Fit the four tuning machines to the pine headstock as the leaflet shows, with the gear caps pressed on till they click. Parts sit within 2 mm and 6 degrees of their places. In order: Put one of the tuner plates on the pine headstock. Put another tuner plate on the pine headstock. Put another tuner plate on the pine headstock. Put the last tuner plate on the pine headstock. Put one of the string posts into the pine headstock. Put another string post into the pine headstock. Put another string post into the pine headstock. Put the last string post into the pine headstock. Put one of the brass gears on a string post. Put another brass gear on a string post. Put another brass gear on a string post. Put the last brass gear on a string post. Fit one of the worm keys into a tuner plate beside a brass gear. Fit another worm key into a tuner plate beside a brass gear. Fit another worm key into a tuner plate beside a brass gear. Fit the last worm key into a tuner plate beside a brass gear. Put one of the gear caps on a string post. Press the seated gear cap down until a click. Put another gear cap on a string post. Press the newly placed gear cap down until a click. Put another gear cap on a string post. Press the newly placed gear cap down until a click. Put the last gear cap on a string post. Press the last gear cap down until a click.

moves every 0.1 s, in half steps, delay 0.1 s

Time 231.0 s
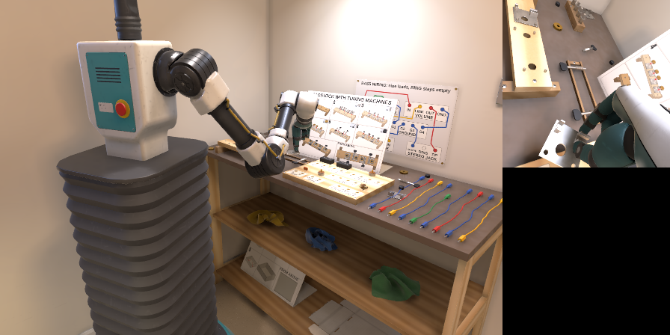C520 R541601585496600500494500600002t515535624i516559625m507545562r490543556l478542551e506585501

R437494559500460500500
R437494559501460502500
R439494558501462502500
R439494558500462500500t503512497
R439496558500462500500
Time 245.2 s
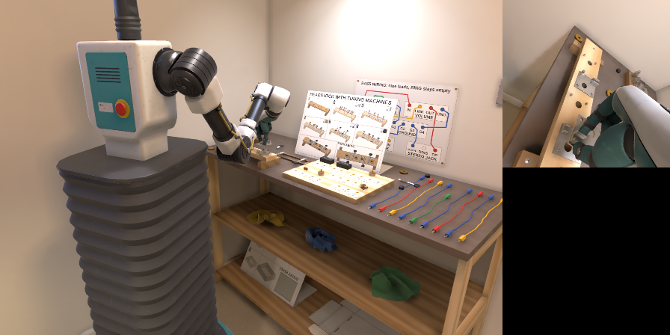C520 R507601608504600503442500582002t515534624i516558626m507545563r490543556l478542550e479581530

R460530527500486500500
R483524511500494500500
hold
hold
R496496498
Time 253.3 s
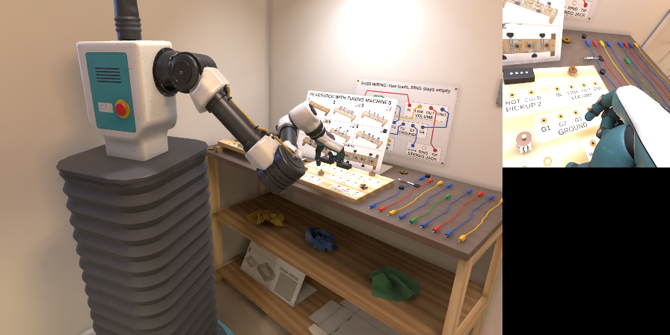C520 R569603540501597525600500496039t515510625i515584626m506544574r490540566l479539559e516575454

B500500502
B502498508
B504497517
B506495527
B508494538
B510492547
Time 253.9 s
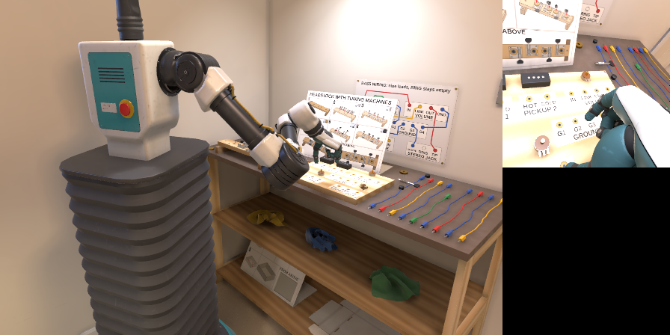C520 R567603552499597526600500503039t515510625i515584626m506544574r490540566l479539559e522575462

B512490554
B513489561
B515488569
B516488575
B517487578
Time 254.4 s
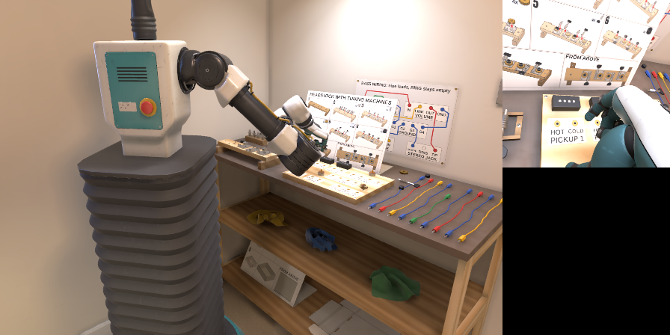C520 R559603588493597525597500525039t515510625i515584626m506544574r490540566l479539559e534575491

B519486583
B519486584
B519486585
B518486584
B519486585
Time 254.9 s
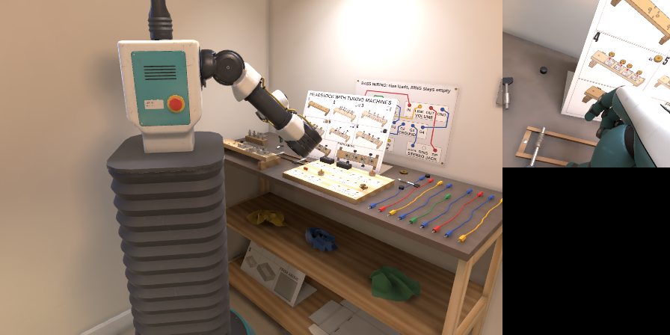C520 R535603632486597521585500553039t515510625i515584626m506544574r490540566l479539559e541575532

B518486583
B518487579
B517488575
B515489568
B513489564
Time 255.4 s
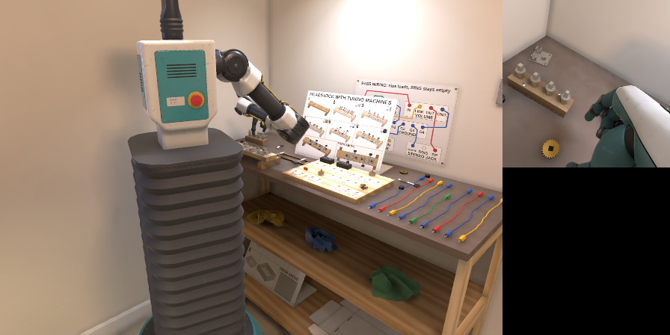C520 R502603665481597517567500574039t515510625i515584626m506544574r490540566l479539559e535576569

B512490556
B510492547
B508493538
B506495529
B504496520
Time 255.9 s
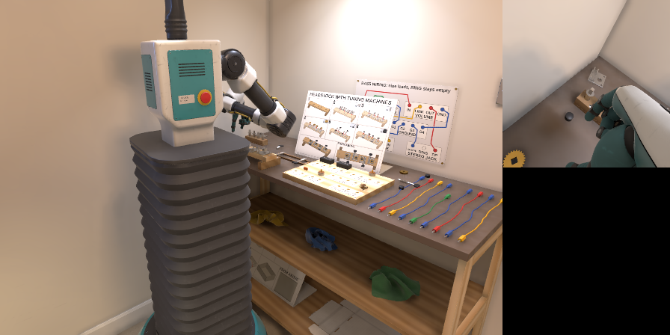C520 R480603679479597513554500584039t515510625i515584626m506544574r490540566l479539559e527575590

B502498510
hold
hold
hold
hold
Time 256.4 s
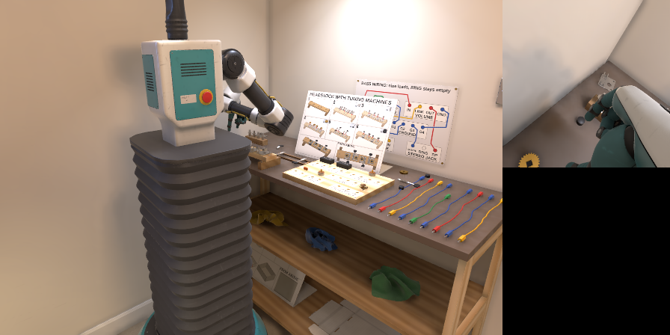C520 R477603680478597513552500585039t515510625i515584626m506544574r490540566l479539559e527575592

hold
R513498520
R529500541
R545500564
R554500575
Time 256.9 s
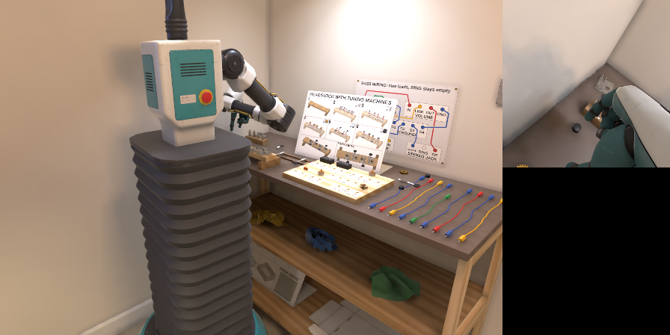C520 R483603687478597513552500585039t515510625i515584626m506544574r490540566l479539559e530570596

R559498581
R559500581
R560500583
R560500583
R561502581
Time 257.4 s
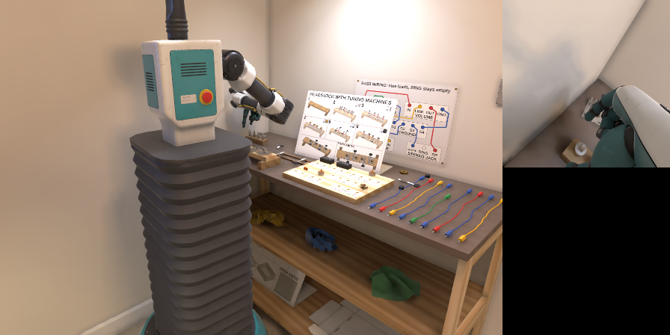C520 R498604708478597513552501585039t515510625i515584626m506544574r490540566l479539559e526566605

R560508580
R555522574
R545540564
R527550540
R510548515
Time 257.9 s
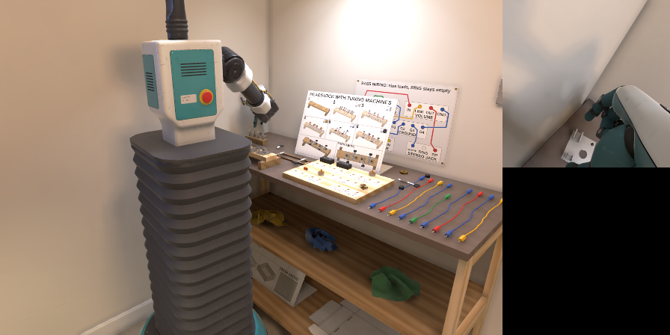C520 R511612726477597512552501585039t515510625i515584626m506544574r490540566l479539559e510566616

R500528500
hold
R499496496
hold
hold
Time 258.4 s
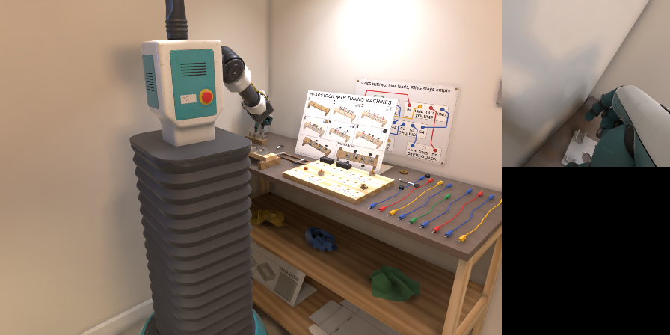C520 R512616726478597513552500585039t515510625i515584626m506544574r490540566l479539559e508567617

R500510497503504500500
R503522495503508500500
R502530493500508500500
R501524494
R498516497
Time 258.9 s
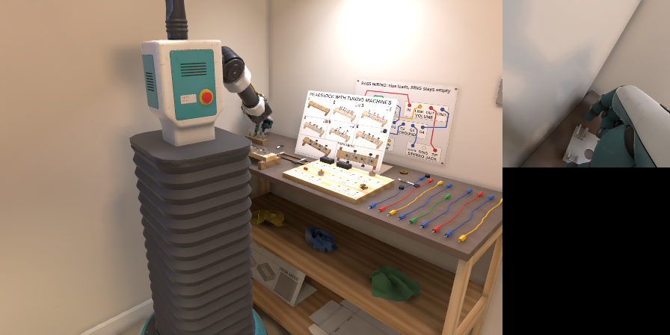C520 R512621726479597515556500583039t515510625i515584626m506544574r490540566l479539559e505569617

R498510497
hold
hold
hold
Rt500506500i500496500
hold
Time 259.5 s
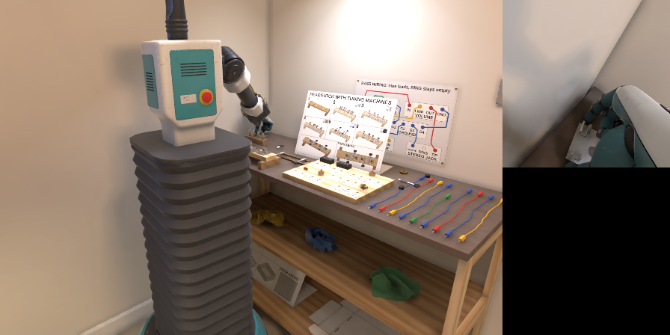C520 R512623726479597515556500583038t515511625i515583626m506544574r490540566l479539559e504569617

Ri500496500
Rt501504500i500495500
Rt500503500i500495500
Rt500503500i500495500
Rt500504500
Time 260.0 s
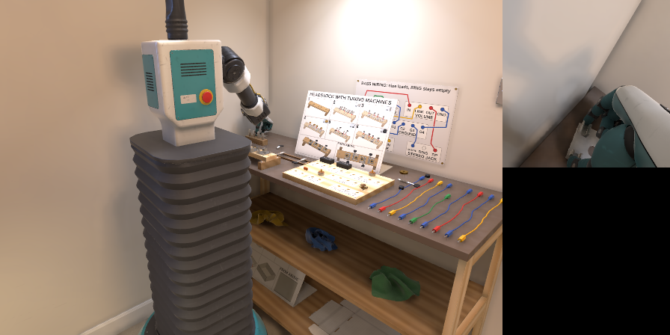C520 R512623726479597515556500583028t515517625i515576626m506544574r490540566l479539559e504569617

Rt500503499i500495499
Rt501508499i501491499m500500498r500500498l500501498
Rt501511498i501488498m500500497r500500497l501500497
Rm500500497l501501497
Rt501513498i501488498m500500497r500500497l501501497
Rm500500497r500500497
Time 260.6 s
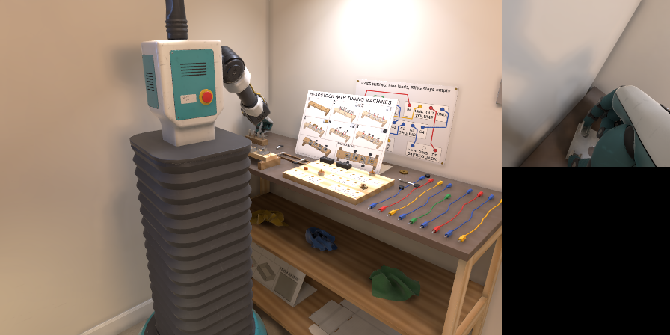C520 R512623726479597515556500583026t515518624i515574626m506544571r490540563l479540556e504569617

Rm500500497l500500498
Rm500500497r500500497l500500498
hold
Rm500500497r500501497l500501498
hold
R501494494m500500497l500501498
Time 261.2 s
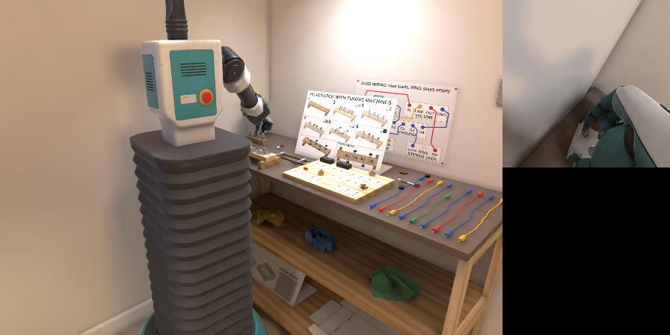C520 R512623726479597515556500583026t515518624i515574626m506544566r490541558l479541553e504569617

Rm500501498r499501499
hold
hold
R498472494500492500500r500501499
R496452488500484500500
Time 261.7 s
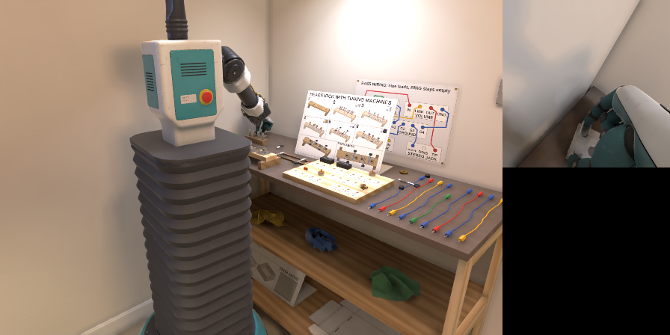C520 R512623726479597514556500583027t515518624i515574626m506545563r490542556l478541551e506569616

R496446482500472500500
R494458477500464500500
R493466475500460500500
R491470476500458500500
R491474476500458500500
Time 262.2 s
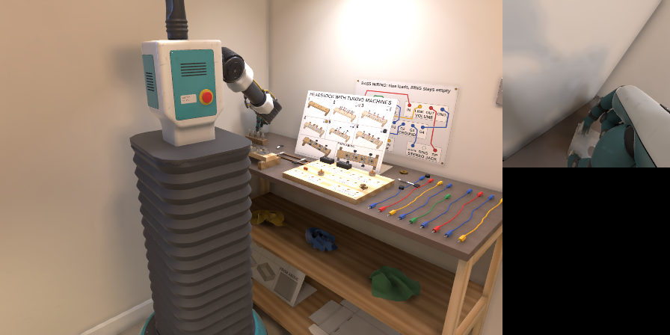C520 R511613721476597508531500595027t515518624i515574626m506545563r490543556l478541551e520564612

R491476476500460500500
R491478476500458500500
R491478476500458500500
R491478476500458500500
R491480476500460500500
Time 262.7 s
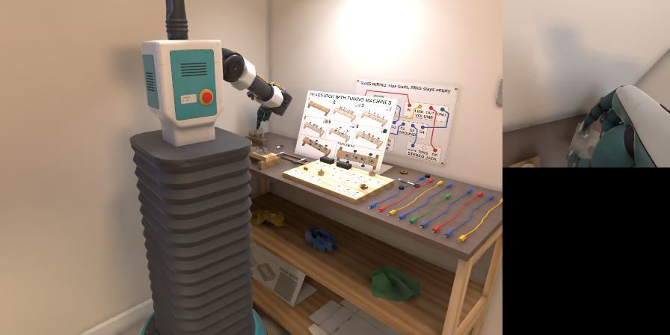C520 R509608716475597499495500600027t515518624i515574626m506545563r490543556l478541551e529556611

R491480476500460500500
R491480476500458500500
R491480476500458500500
R491480476502458499500
R490480475502458499500
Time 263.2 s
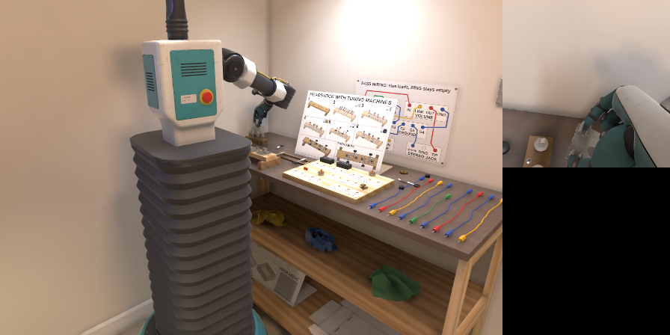C520 R507605710477597491460499592027t515518624i515574626m506545563r490543556l478541551e530551613

R490480475499460498500
R492484481499468498500
R492486483500474500500
R496492488500484500500
hold
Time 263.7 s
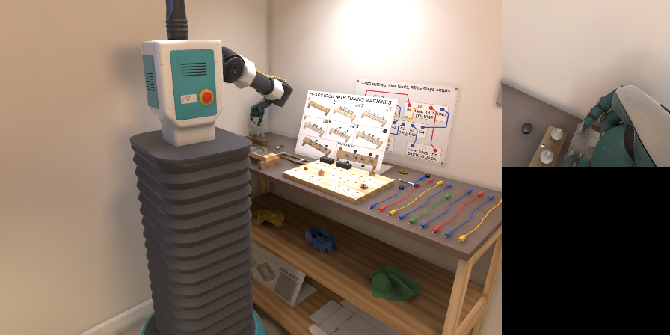C520 R505601706482597485435499576027t515518624i515574626m506545563r490543556l478541551e527550616

hold
hold
B499500501
B492500508
B478500520
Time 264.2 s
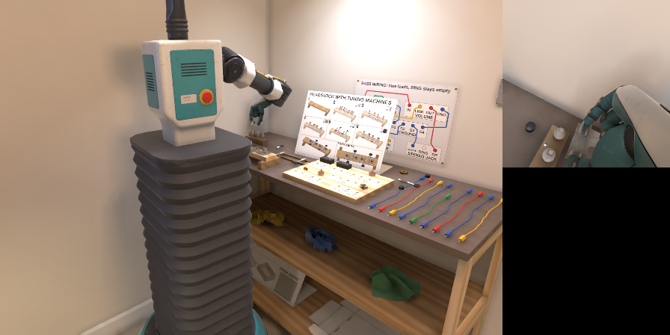C520 R504602706482597484434500575027t515518624i515574626m506545563r490543556l478541551e527550616

B462500534
B450500546
B443500552
B440499554
B445499550
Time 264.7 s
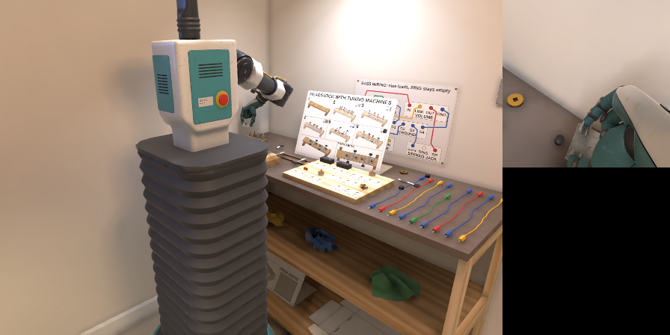C520 R492601692484597482423499564027t515518624i515574626m506545563r490543556l478541551e528550608

B454499543
B468500531
B483500517
hold
hold
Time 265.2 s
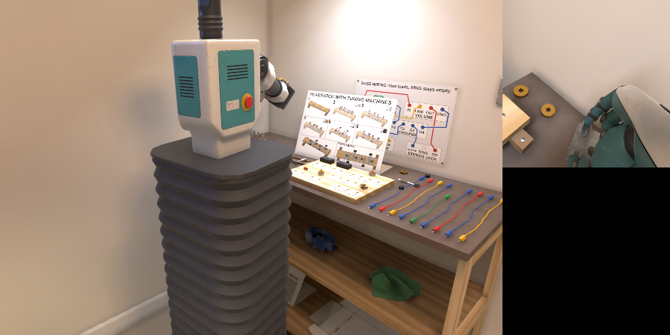C520 R484601685486597481417499556027t515518624i515574626m506545563r490543556l478541551e527550604

hold
hold
hold
R502492493
hold
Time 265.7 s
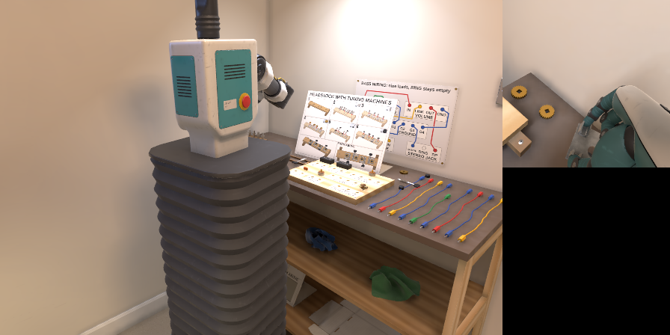C520 R484601685486597480417500556027t515518624i515574626m506545563r490543556l478541551e528550604

hold
hold
R498496484500490500500
R497496470500478500500
R498494458502468499500
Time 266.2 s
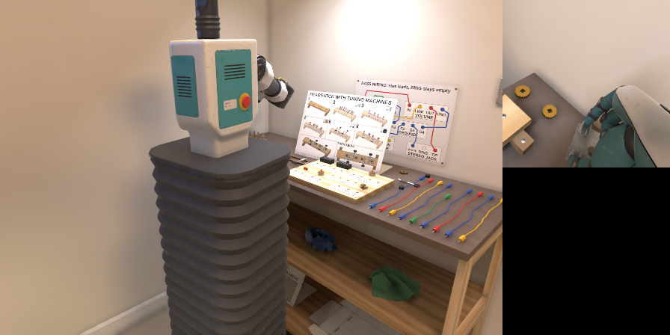C520 R484601683488597479414500550027t515518624i515574626m506545563r490543556l478541551e528550604

R497494451502462499500
R498494448502460499500
R495494448500460500500
R496494450500460500500t499512498
R496494450500460500500
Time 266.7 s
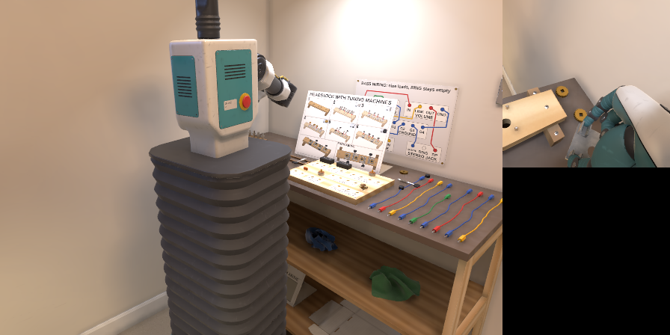C520 R483601671496597478402500518027t515518624i515574626m506545563r490543556l478541551e531549603

R496494450500460500500
R495494448500458500500
R495494448500458500500t502512499
R495496448500460500500
R496496450500460500500
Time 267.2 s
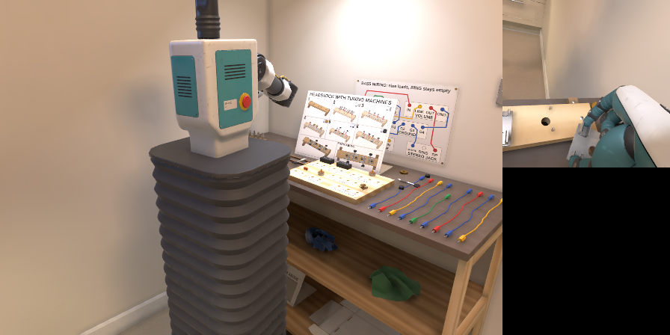C520 R482601659504598478402500482026t514518625i515574626m506545563r490543556l478541551e532549603

R498496448500460500500
R496496450500460500500
R496496450502460499500
R495500448501460502500
R496506450500462500500
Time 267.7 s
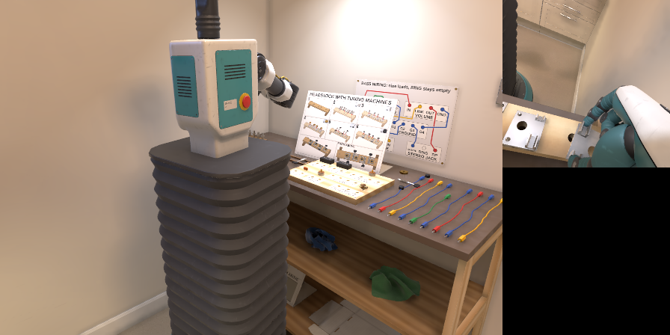C520 R482601647511598482414500448026t515518625i515574626m506545563r490543556l478541551e533550602

R498518461500470500500
R497528474500480500500
R499520486500490500500
R499506493
hold
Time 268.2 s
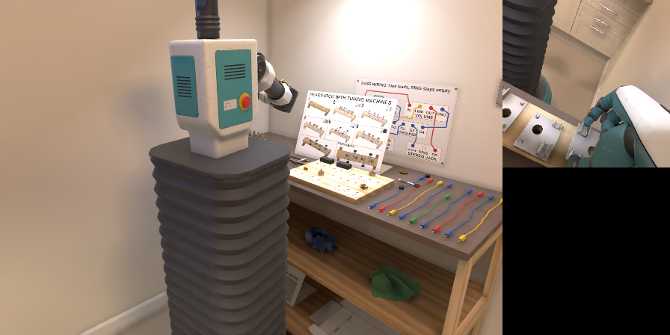C520 R481606641514598484424500435026t515518625i515574626m506545563r490543556l478541551e532554600

hold
R499496498
hold
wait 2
R499502498497500500500
R498508497495502497500
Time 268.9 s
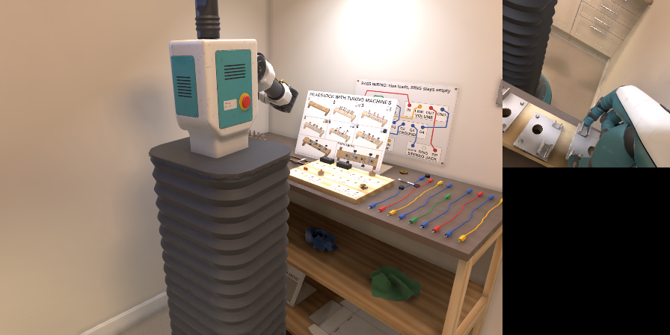C520 R481606642514598484424500435026t515518625i515574626m506545563r490543556l478541551e531555600

R498512497495502497500
R499508498
R499506498
R500506497
R499506496
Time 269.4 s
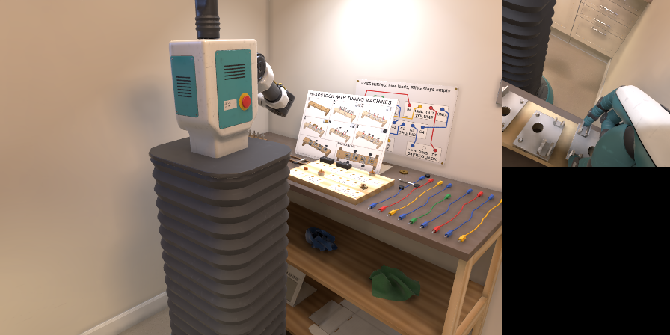C520 R481609642515597481423499436026t515518625i515574626m506545563r490543556l478541551e528558600

R500506497t501509498i501491498
Rt500503500i500497500
Rt500499500i500501500
Rt500497500i500503500
R500498497t500495500i500505500
Rt500494500i500507500m500499505r500500503l500500503
